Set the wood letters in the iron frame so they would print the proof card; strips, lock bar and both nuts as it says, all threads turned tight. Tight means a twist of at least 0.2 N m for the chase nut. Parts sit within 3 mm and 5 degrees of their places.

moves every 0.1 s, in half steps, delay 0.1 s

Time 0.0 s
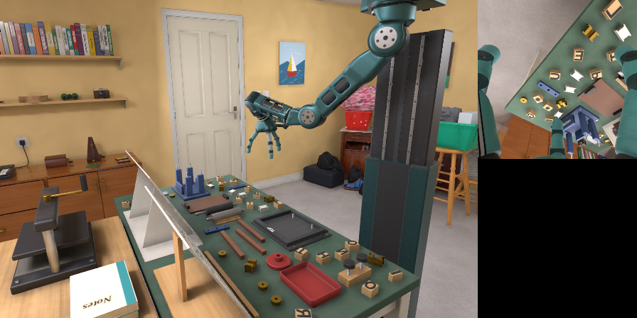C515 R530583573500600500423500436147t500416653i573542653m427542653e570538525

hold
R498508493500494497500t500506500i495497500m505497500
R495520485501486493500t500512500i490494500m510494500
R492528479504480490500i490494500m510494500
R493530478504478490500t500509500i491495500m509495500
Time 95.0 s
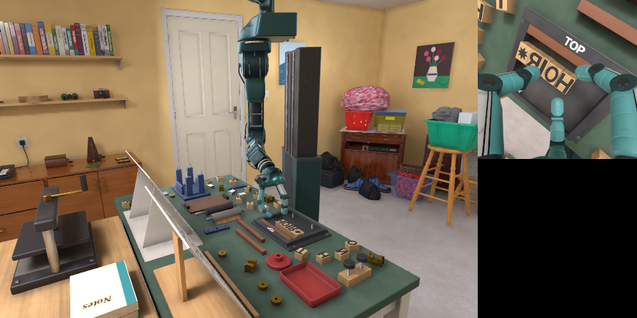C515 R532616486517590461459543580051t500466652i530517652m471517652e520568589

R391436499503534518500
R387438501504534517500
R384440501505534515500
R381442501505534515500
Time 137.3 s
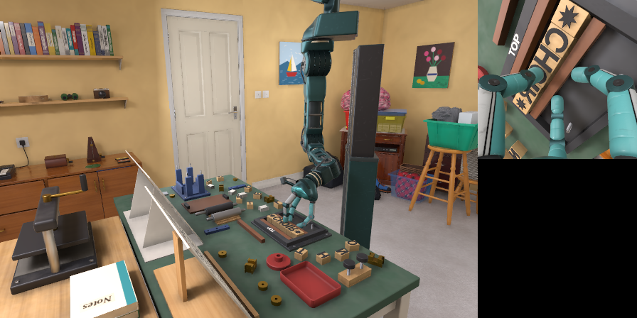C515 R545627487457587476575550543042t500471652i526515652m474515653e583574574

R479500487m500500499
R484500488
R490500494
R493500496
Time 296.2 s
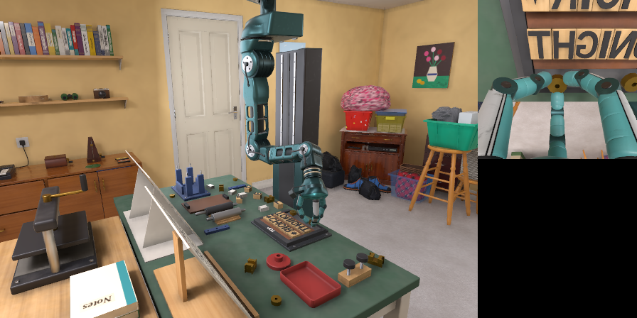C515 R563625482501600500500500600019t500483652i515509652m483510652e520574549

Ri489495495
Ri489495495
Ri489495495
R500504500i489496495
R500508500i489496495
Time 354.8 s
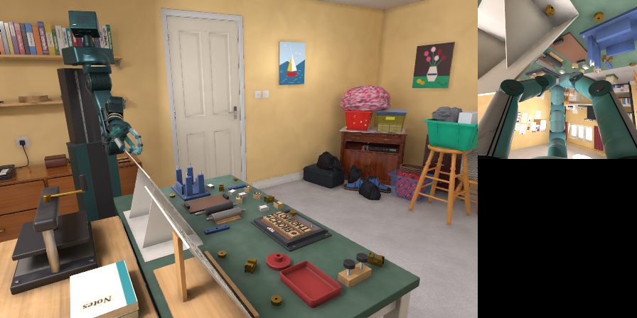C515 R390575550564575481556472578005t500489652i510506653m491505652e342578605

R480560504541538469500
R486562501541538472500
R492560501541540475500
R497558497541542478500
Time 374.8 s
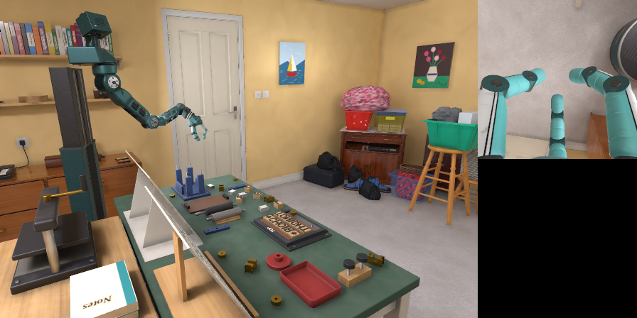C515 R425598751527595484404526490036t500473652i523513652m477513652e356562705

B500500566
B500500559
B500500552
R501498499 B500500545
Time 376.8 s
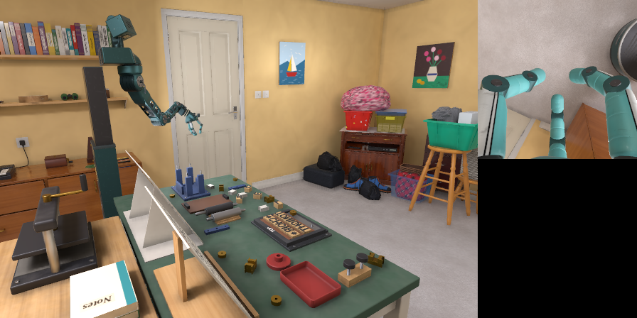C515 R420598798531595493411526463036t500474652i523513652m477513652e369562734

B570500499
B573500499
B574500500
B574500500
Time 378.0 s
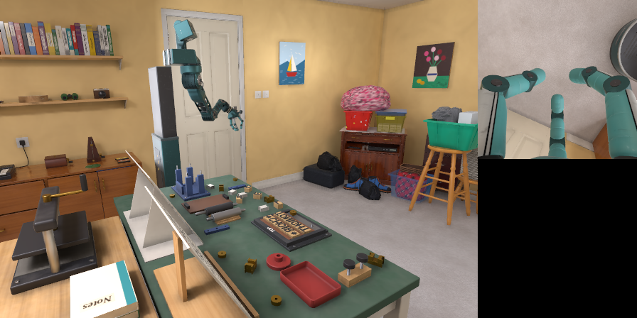C515 R500598843531595493411526463036t500474652i523513652m477513652e451561780

B543500499
B536500500
B528500500
B521500500
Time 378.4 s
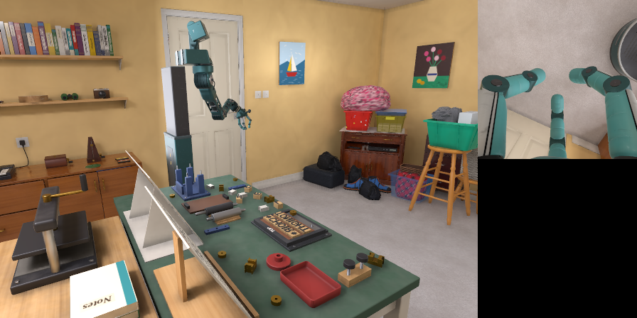C515 R515598852531595492411526463036t500473652i523513652m477513652e465561788

B514500500
hold
hold
hold
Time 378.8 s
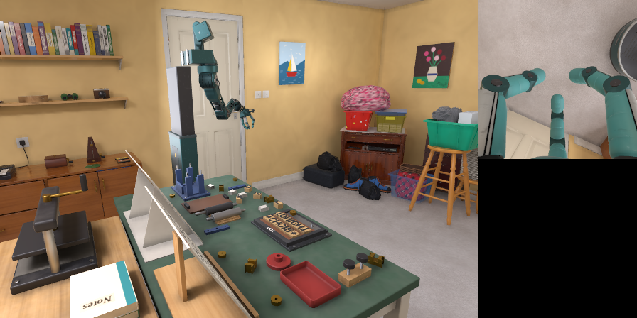C515 R519598854531595492411526463036t500473652i523513652m477513652e468561789

hold
hold
hold
hold
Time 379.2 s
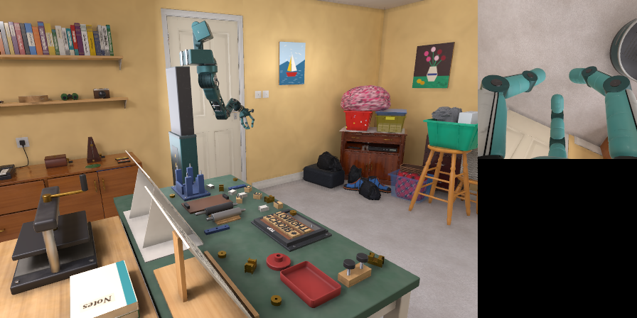C515 R519598854531595493411526463036t500474652i523513652m477513652e468562789

hold
hold
hold
B502500497
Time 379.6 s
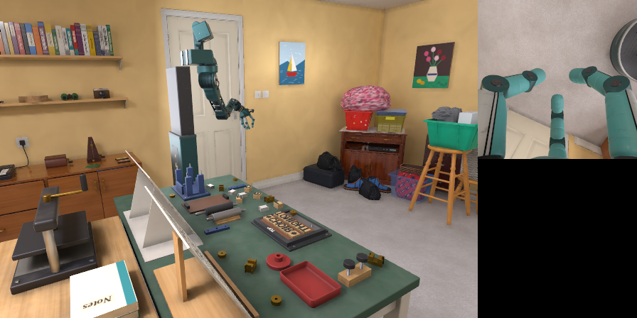C515 R519598854531595493411526463036t500474652i523513652m477513652e468562789

B505500492
B509500487
B512500483
B515500479
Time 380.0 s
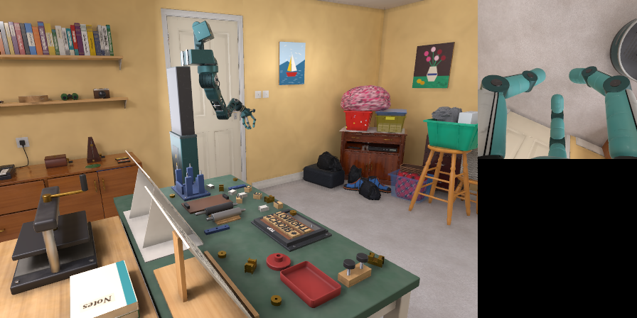C515 R523598853531595492410526465036t500474652i523513652m477513652e471562790

B517500475
R501500499 B520499470
B523499466
B527499463
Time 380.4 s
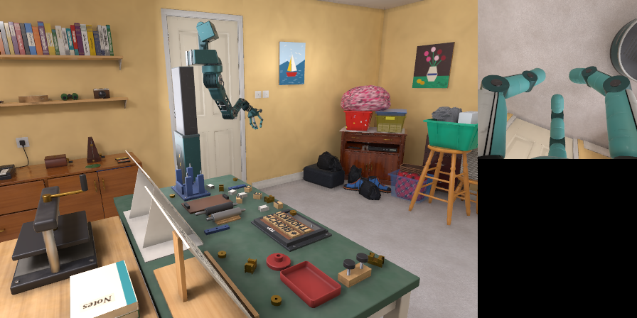C515 R541598848530595489408526472036t500474652i523513652m477513652e486562790

B529499460
B532499454
R503500500 B534498451
B537498447
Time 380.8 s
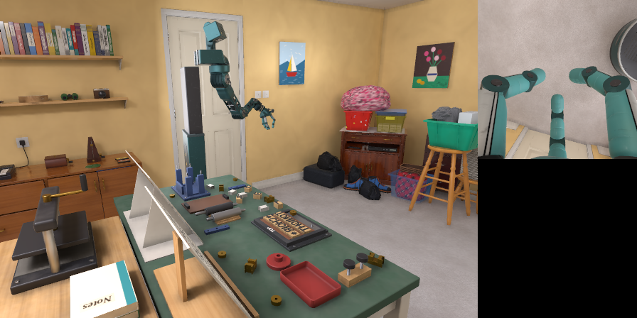C515 R568598840528595486405526484036t500474652i523513652m477513652e507562788

R503500497 B539498444
B541498442
B544497437
B546497434
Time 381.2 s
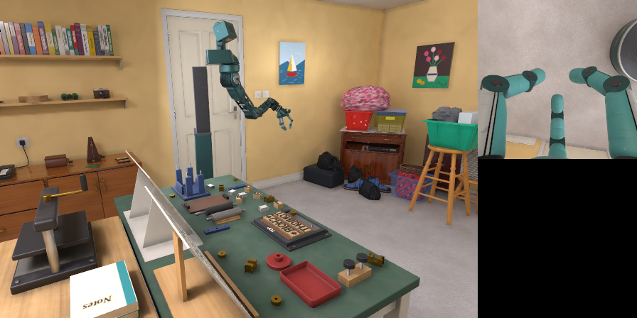C515 R597598825526595482403526498036t500474652i523513652m477513652e526562784

B548497432
B549497430
B552496426
B553496424
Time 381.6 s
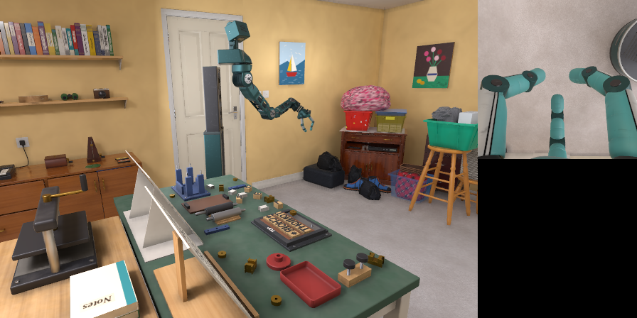C515 R638598794521595476406526520036t500474652i523513652m477513652e563562768

R503500497 B555496423
B556496421
B557495418
B558495416
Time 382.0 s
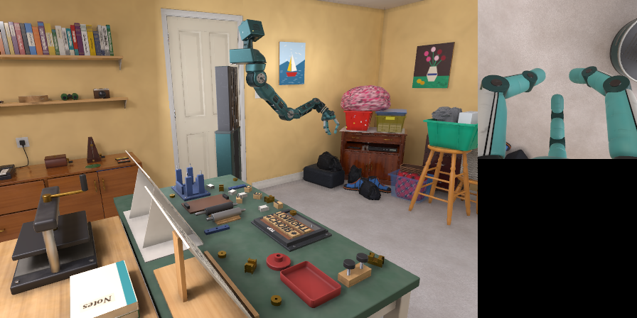C515 R667598759516595473412526539036t500473652i523513652m477513652e585562752

B560495415
B561495415
B561494413
B561494412
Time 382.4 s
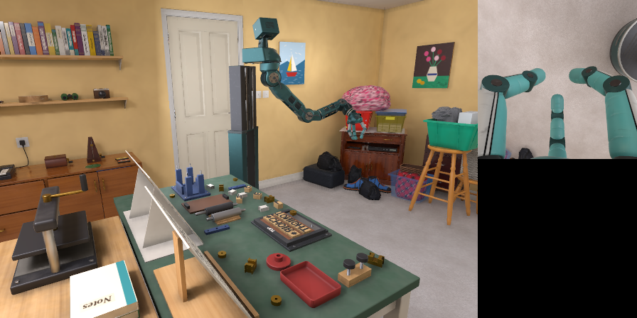C515 R693598709508595469424526560036t500473652i523513652m477513652e611562722

R497498497 B562494413
B562494414
B563494412
B562494412
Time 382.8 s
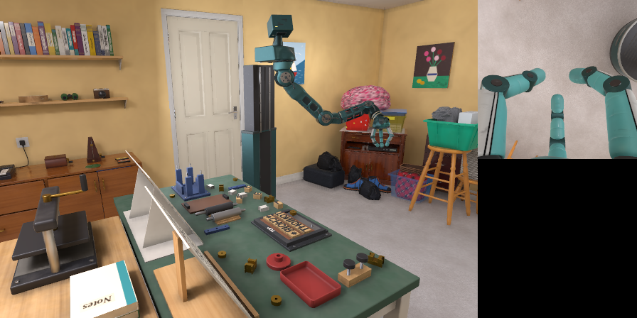C515 R705598644499595468445526580036t500473652i523513652m477513652e633562675

B562494413
B561494413
B561494414
B561494415
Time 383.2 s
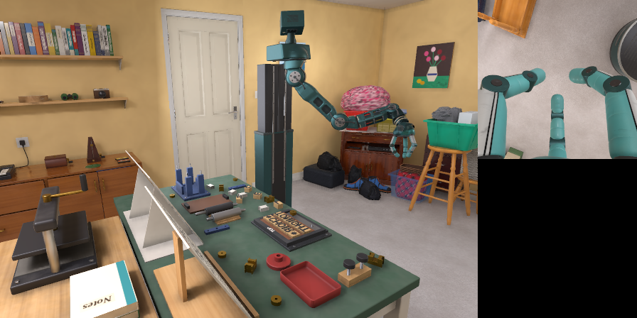C515 R700598584490595470468526591036t500473652i523513652m477513652e639562635

B560495417
B559495420
B558495420
B556495422
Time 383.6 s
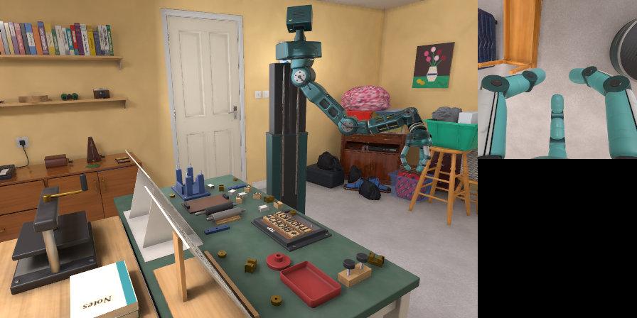C515 R680598531483595473493526596036t500473652i523513652m477513652e634562595

B555495425
B553496428
B552496430
B550496433
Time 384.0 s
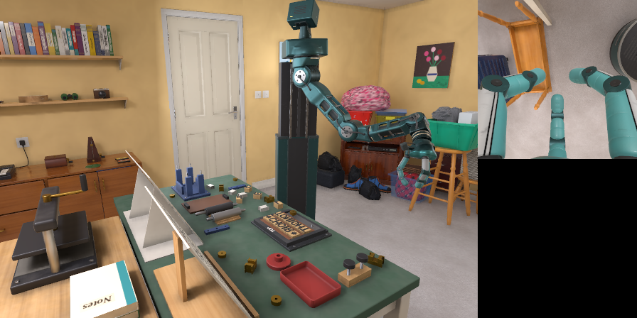C515 R650598487477595478515526595036t500473652i523513652m477513652e620562561

B549497435
B546497439
R500498503 B544497440
B542497443
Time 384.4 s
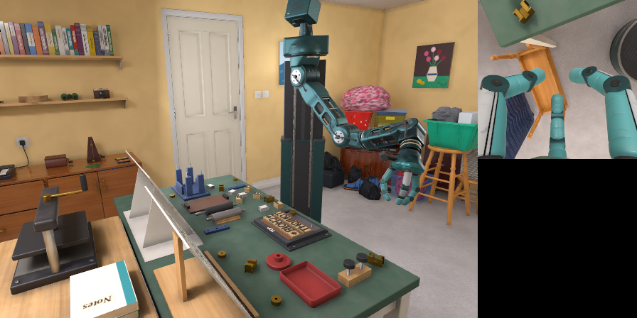C515 R616598456473595483535526590036t500473652i523513652m477513652e603562535

B540498447
B538498451
B535498454
R501500501 B533499457
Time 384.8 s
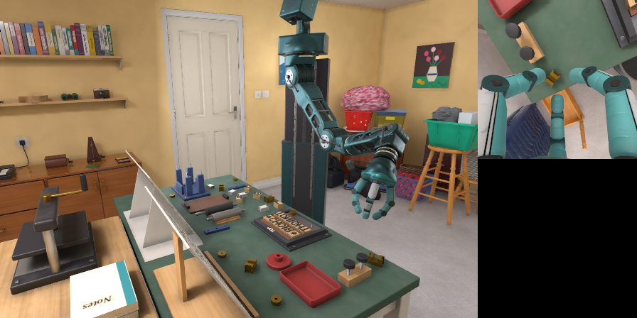C515 R584598436471595488550526583036t500473652i523513652m477513652e585562517

B531499462
B528499465
B525499468
B522500472
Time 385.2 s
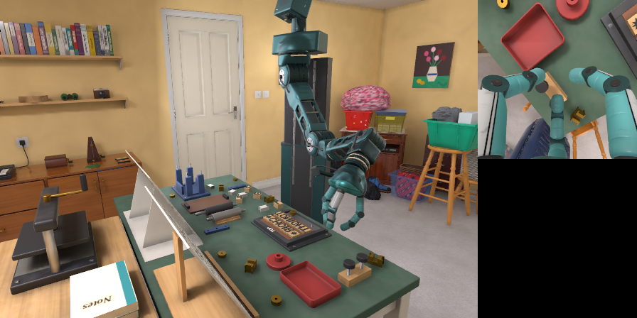C515 R558598425470595492560526576036t500473652i523513652m477513652e570562505

B519500476
B516500478
B513500481
B510500484
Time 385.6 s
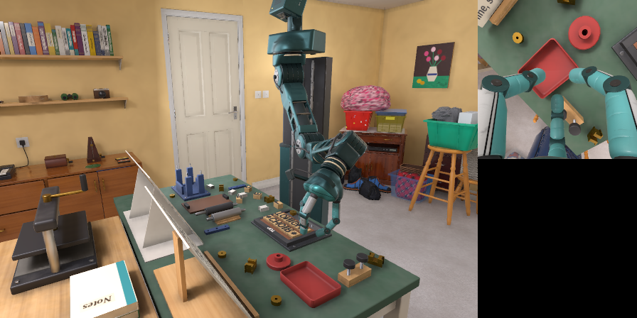C515 R544598420469595494564526572036t500473652i523513652m477513652e563562500

R503498500 B508500488
B505500491
R501500501
hold
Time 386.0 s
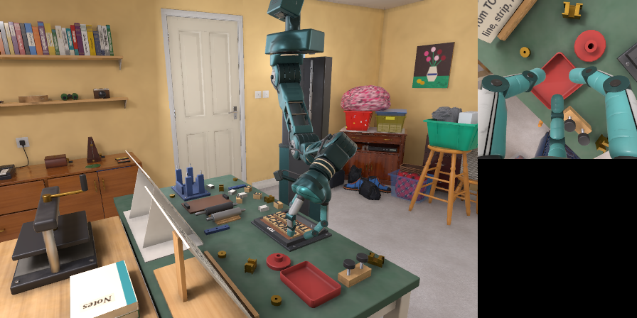C515 R537598417469595494567526570036t500473652i523513652m477513652e558561497

hold
R501498501
hold
hold
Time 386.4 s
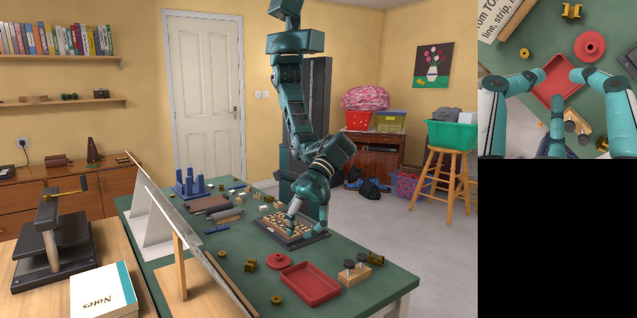C515 R537598418469595494567526570036t500473652i523513652m477513652e558562497

B502500500
B510500501
B525500501
B541500503
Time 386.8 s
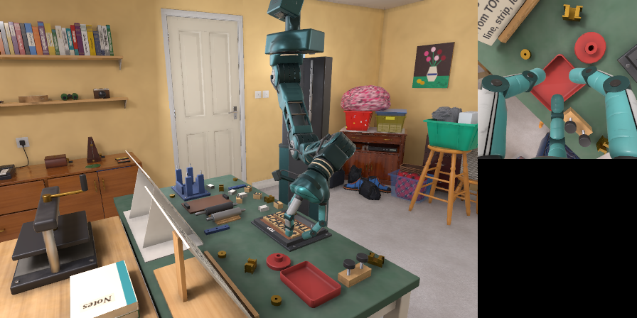C515 R536598417469595494567526569036t500474652i523513652m477513652e557562496

B551500505
B553501505
B548501504
B538501502
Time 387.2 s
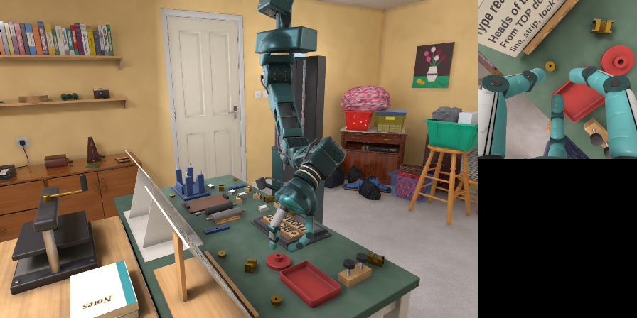C515 R523599401469595495567526569036t500473652i523513652m477513652e545562481

B522501500
hold
hold
hold
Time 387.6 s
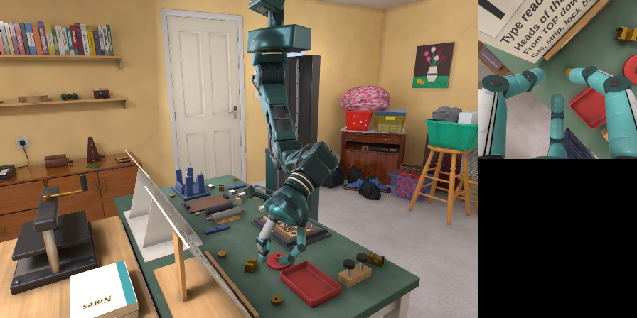C515 R518599392469595495567526570036t500473652i523513652m477513652e539561472

hold
hold
hold
hold
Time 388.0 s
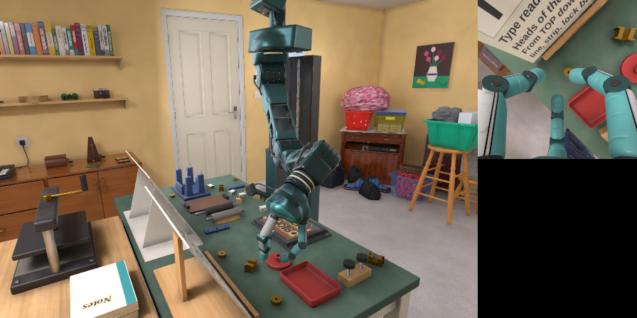C515 R518598393469595495567526570036t500473652i523513652m477513652e539562472

hold
hold
hold
R500524500502502491500 B500500500
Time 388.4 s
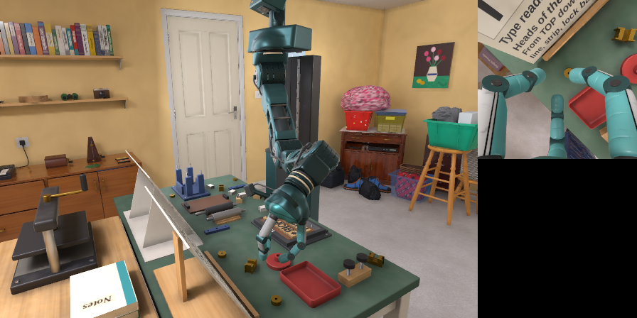C515 R518598393469595494567526570036t500474652i523513652m477513652e539562472

R503552500503504481500
R506578502504506469500
R507590507503510463500
R508582509504510466500
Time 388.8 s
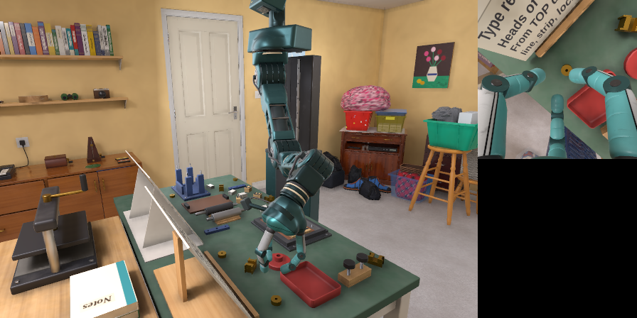C515 R519608393481598497571516568036t500473652i523513652m477513652e537562472

R508562509503508473500
R503532505502504486500
hold
hold
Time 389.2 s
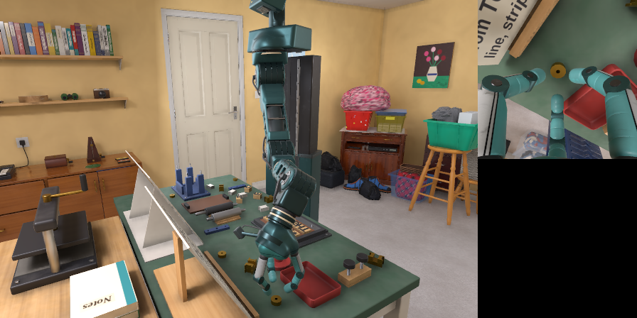C515 R521621395500600500577500564036t500473652i523513652m477513652e533562472

R501500501
R500504500
R500516500
R499530499
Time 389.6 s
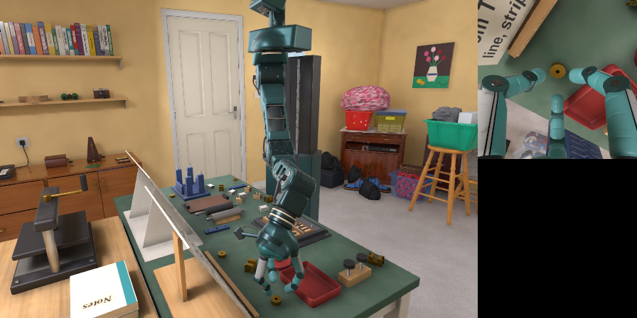C515 R521622395500600500577500564036t500474652i523513652m477513652e533562472

R500536500
R500532500
R500526500
R500518500
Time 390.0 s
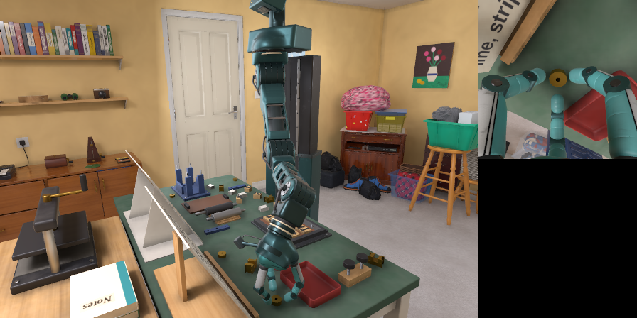C515 R521629395500600500577500564036t500473652i523513652m477513652e533561471

R500510500
hold
hold
Rt500503500i498499500m502499500
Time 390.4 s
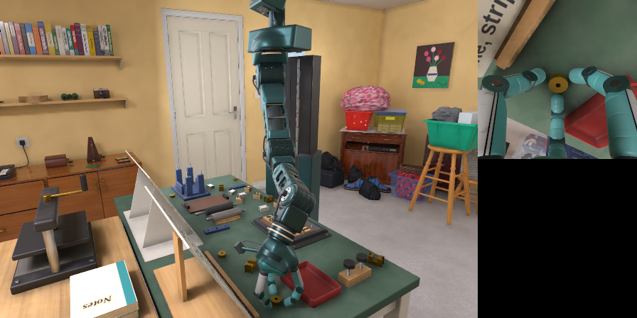C515 R521631395500600500577500564036t500474652i523513652m477513652e533561471

Rt500505500i496498500m504498500
hold
Rt500505500i496498500m504498500
Rt500505500i496498500m504498500
Rt500505500i496498500m504498500
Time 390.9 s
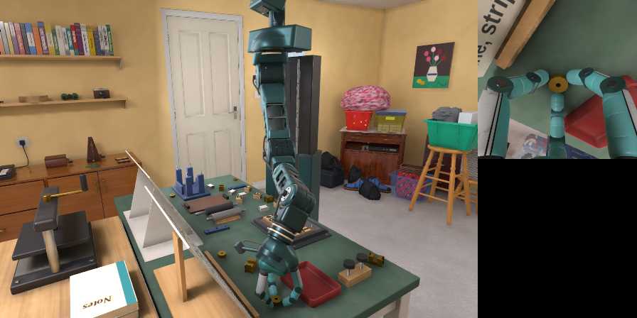C515 R521631395500600500577500564026t500479652i519511652m481511652e533561471

Rt500505500i496498500m504498500
Rt500501500i499499500m501500500
Rt500504498i495497498m505497498
Rt500507496i490494495m509495495
Rt500509496i488493494m511494494
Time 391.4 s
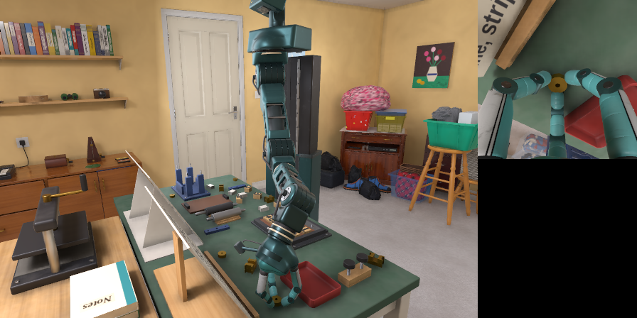C515 R521631395500600500577500564021t500482653i517510653m483510653e533561471

Rt500509496
hold
hold
R500474500t500507496i491495495m508495496
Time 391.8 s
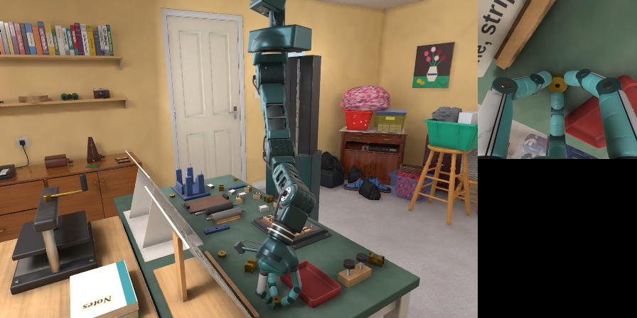C515 R521631395500600500577500564020t500482652i516509652m484509652e533561471

R501450501t500506497i493496496m506496497
R509452514499496501500
R517466532500490503500t500507497i492495496m507496496
R532466558502482504500t500508497i491494496m509495496
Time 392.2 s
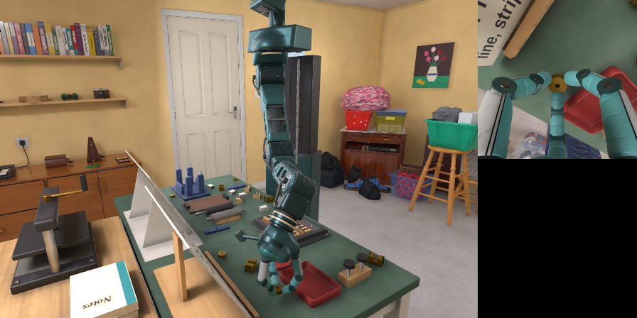C515 R523622398499600499575501567020t500482652i517510652m484509652e534565476

R544462580502476504500i490494495m510494495
R553472597502474504500
R556484603502472504500i490494495
R556494606500472503500t500509496
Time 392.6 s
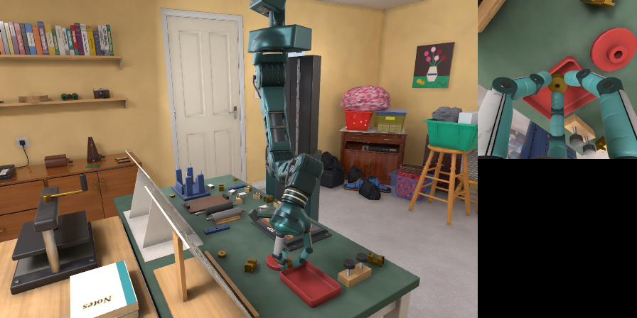C515 R532616414496600499563503577020t500482652i516510652m484509652e536575489

R555498607501472501500
R553502609501470501500
R553502609501470501500
R552502610503470500500
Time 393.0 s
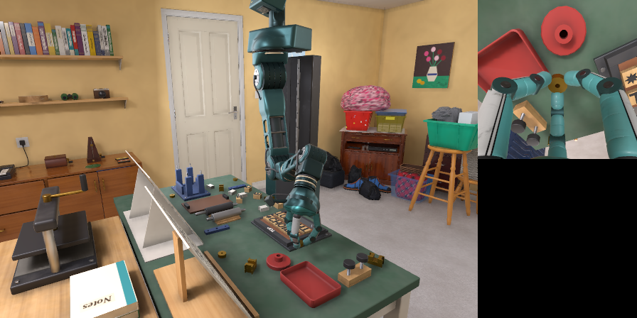C515 R545616439494600497543505590020t500482652i516510652m484509652e537585514

R550502609501470499500
R548506609503468497500
R548510609503468497500
R546520608504468496500
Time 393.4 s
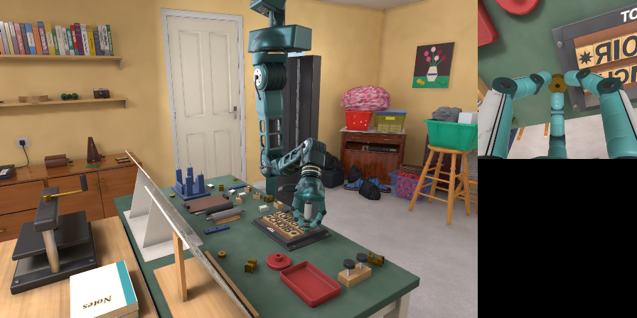C515 R555616462496600496521504598020t500482652i516510652m484509652e531587533

R544530604505468494500
R535532587508472494500
R525526565507480495500
R516516533504490496500
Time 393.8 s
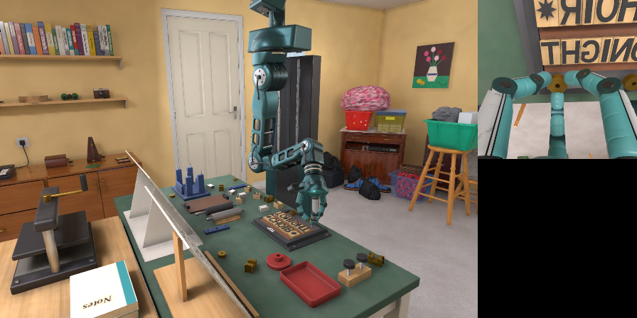C515 R562622480499600499502501600020t500482652i516510652m484509652e521586544

R506508511t500507497i492494496m507495497
Rt500506498i493495497m506496498
Ri493495497
Rt500506497i494495497m506496497
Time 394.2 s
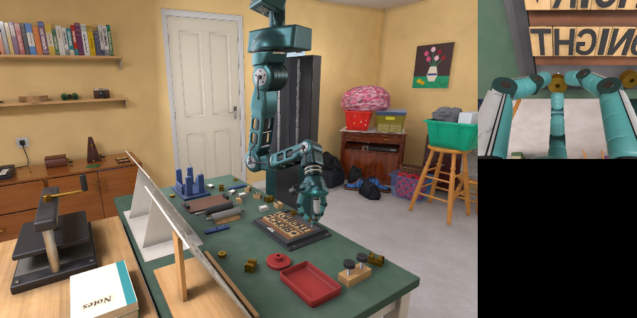C515 R563623482500600500501500600020t500482653i517510652m484510652e519585544

Ri493495497m506496497
hold
R503500500
hold
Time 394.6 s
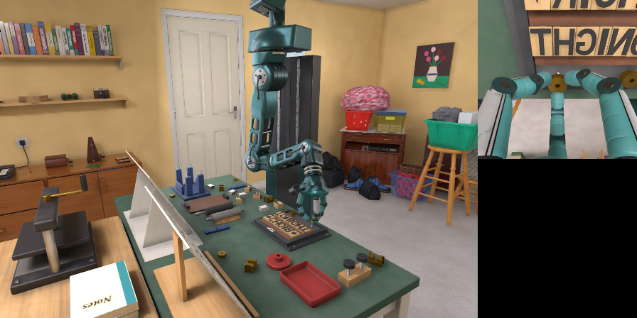C515 R563623482500600500501500600020t500482652i517510652m484509652e520585544

Ri493495497m506496497
Ri493495497m506496497
Ri493495497m506496497
R499502499i493495496m506496497
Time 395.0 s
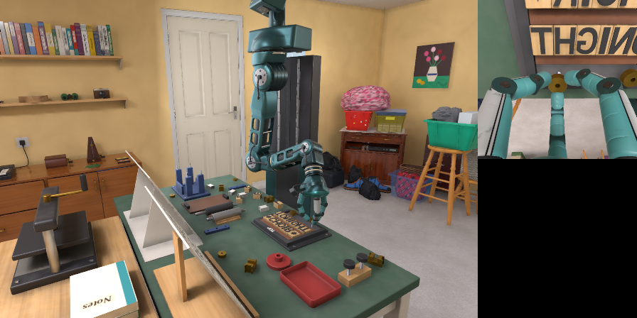C515 R564623482500600500501500600020t500482652i517510653m484509652e520585544

R497504500499500501500i493495496m506496497
R496506502i493495496m506496497
R499506501i494495497m506495497
R500504500i494495497m506495497
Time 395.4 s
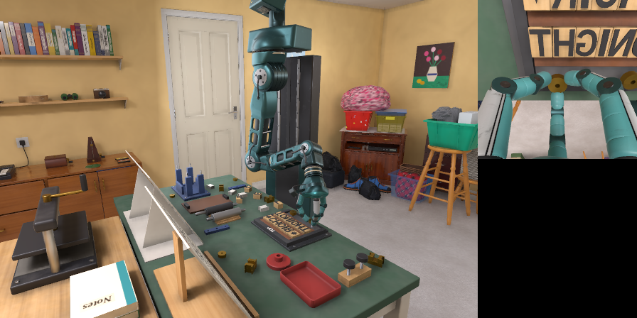C515 R563624482500600500501500600020t500482652i517510652m484509652e519585545

R500504500t500506498i494495497m506495497
R500504500i494495497m506495497
R500504500i494495497m506495497
Ri494495497m506495497
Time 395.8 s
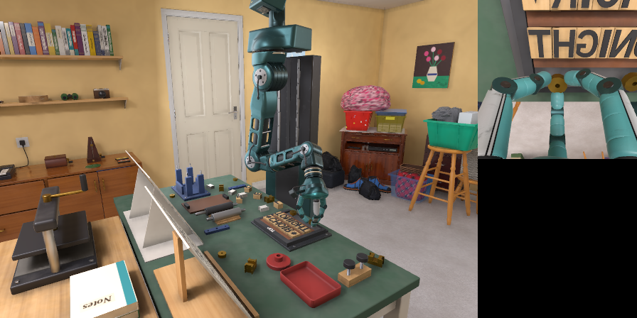C515 R563625482500600500501500600020t500482652i517510652m484509652e519585545

Ri494495497m506495497
Ri494494497m506495497
Ri494494497m506495497
Ri494494497m506495497
R500502500i494494496m506495496
R500506500i494494496m506495496
R500508500i494494497m506495497
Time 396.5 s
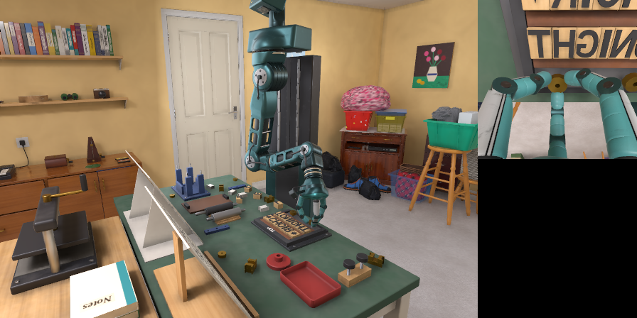C515 R563625482500600500501500600020t500482652i517510652m484509652e519585545

R500510500i494494497m506495497
Rt500506497i493494497m507495497
Rt500507497i492493496m508494496
Rt500508496i491493495m509494495
